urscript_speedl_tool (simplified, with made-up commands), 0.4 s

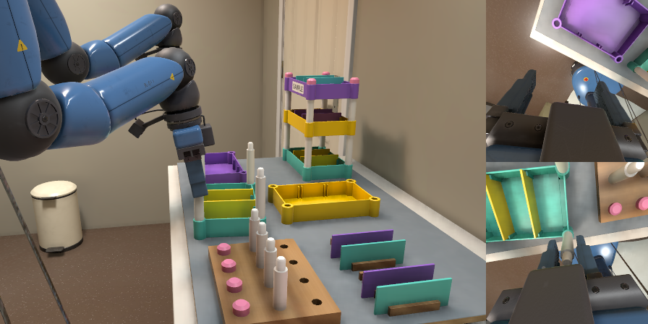R -85 274 737, 17 99 3, 18 0 -98, 30. L -197 177 1137, 0 100 0, 46 0 -89, 94. Base. Camera 394, 0 29 96, 100 0 0

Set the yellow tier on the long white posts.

right: speedl(in_tool([0.001, 0.000, -0.003, 0.01, 0.01, 0.00]), a=5)
right: rq_move(158)
left: speedl(in_tool([0.000, 0.000, 0.000, 0.00, 0.00, 0.00]), a=5)
left: rq_move(0)
set_base([0.000, 0.000, 0.000])
